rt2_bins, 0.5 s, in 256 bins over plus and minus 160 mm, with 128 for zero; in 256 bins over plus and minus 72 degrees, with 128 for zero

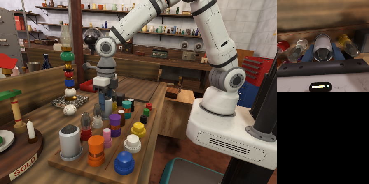R 488 316 82, -1 0 -100, 18 -98 0, 48. Camera 167 747 340, 37 -86 -35, -90 -42 9

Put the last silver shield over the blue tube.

0 128 128 125 128 128 129 121
